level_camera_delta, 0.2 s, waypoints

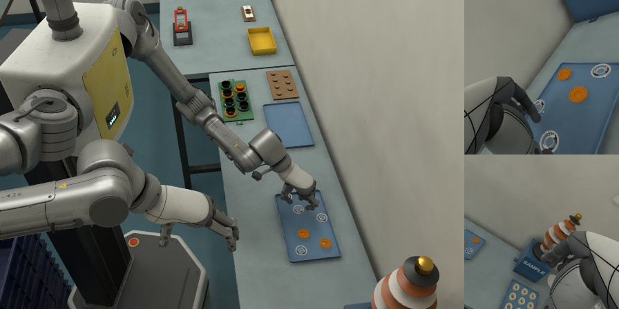R -84 679 465, 5 100 0, 100 -5 2, 104, tips 9 -10 133, 25 112 135, 7 113 135, -11 113 131. L 172 1081 846, 5 100 -2, -90 5 43, 25, tips 15 -22 122, 17 -79 123, 7 -47 80, -11 -44 71. Base. Camera 1920, -2 71 70, 100 3 0

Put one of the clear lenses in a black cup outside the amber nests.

R500500500500501500500 L500523501500499500499t500500500i500500500m500500500r500500500 B500500500
